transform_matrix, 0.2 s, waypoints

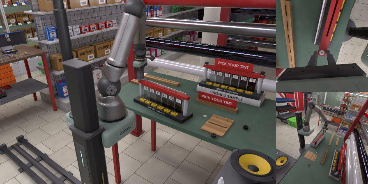R 413 102 159, 0 0 -100, -98 -22 0, 30. Base. Camera -654 -767 715, 69 58 -43, 63 -78 -4
matrix: 0.219 -0.976 -0.001 0.413 -0.976 -0.219 0.002 0.102 -0.002 0.001 -1.000 0.159; gripper: 0.030
base: 0.000 0.000 0.000

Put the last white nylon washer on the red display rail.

matrix: 0.218 -0.976 0.000 0.414 -0.976 -0.218 0.001 0.087 -0.001 0.000 -1.000 0.180; gripper: 0.033
base: 0.000 -0.001 0.000
